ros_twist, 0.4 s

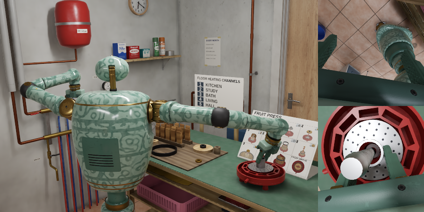R 108 -729 113, 30 28 -91, 69 -73 0, 41. L 361 375 295, 0 0 -100, 0 -100 0, 110. Base. Camera -1390 -565 714, 95 22 -21, 22 -98 -3

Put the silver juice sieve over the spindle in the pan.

right_twist: {linear: {x: 0.001, y: 0.000, z: -0.024}, angular: {x: 0.00, y: -0.02, z: 0.00}}
right_gripper: {position: 0.031}
left_twist: {linear: {x: 0.000, y: 0.000, z: 0.000}, angular: {x: 0.00, y: 0.00, z: 0.00}}
left_gripper: {position: 0.110}
cmd_vel: {linear: {x: 0.000, y: 0.000}, angular: {z: 0.000}}
